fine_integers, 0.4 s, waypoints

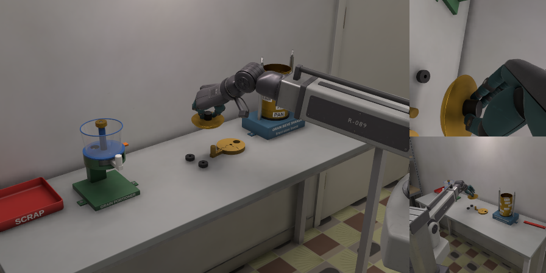R 724 -55 160, 35 -55 -76, 85 52 1, 19, tips 15 31 122, 21 66 123, 4 65 122, -12 61 119, -27 62 108. Camera -3 1144 765, 47 -77 -44, -85 -52 0
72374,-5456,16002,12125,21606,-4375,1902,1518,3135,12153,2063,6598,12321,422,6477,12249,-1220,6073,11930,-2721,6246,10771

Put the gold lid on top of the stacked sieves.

67929,-13593,20515,15018,19951,-5627,416,1615,4839,11551,2025,5234,11971,423,5926,12048,-1223,6109,11932,-2705,6327,10771
